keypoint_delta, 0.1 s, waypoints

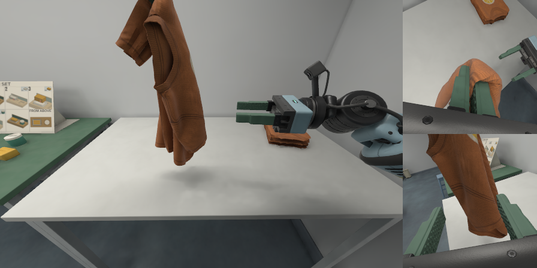R 97 121 305, -97 7 24, 24 0 97, 67. L -75 -67 344, 55 71 45, 64 -1 -77, 4. Base. Head 0 31. Camera 1211, 0 52 85, 100 0 0

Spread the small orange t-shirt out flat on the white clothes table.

R493505489499498519512498515 L512503494474500531474500518 B500500500
